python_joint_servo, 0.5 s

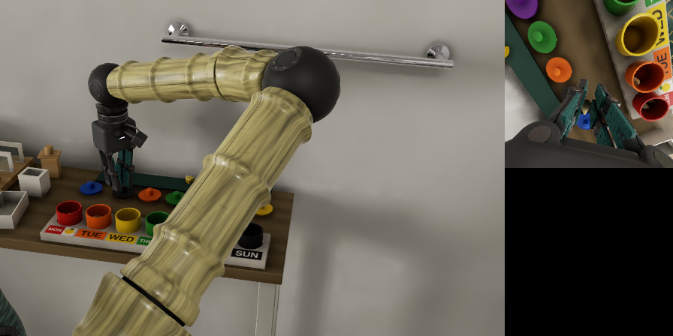R joints 126 27 60 104 -63 -72 12, 712 -27 73, 3 1 -100, -79 62 -2, 16. Torso joints 418. Camera -300 -463 714, 87 11 -49, 16 -99 5
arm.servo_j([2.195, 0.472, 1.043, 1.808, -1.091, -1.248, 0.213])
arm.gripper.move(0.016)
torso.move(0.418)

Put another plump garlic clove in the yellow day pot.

arm.servo_j([2.288, 0.625, 1.024, 2.039, -1.094, -1.267, 0.278])
arm.gripper.move(0.013)
